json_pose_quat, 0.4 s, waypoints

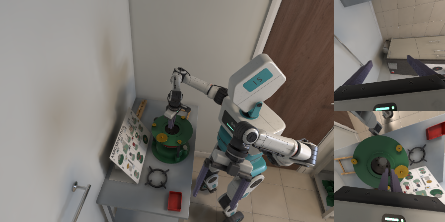R 392 -263 292, 3 -6 -100, 86 50 0, 9. L 551 341 618, 48 28 -83, -76 60 -24, 128. Base. Camera 878 569 1398, -33 -62 -71, -90 44 4
{"right": {"position": [0.392, -0.263, 0.292], "rotation": [0.029, 0.498, 0.866, -0.019], "gripper": 0.009}, "left": {"position": [0.551, 0.341, 0.618], "rotation": [0.294, -0.446, 0.845, 0.014], "gripper": 0.128}, "base": [0.000, 0.000, 0.000]}

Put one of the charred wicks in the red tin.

{"right": {"position": [0.447, -0.121, 0.293], "rotation": [-0.035, 0.540, 0.841, 0.026], "gripper": 0.000}, "left": {"position": [0.551, 0.342, 0.618], "rotation": [0.293, -0.446, 0.846, 0.013]}}
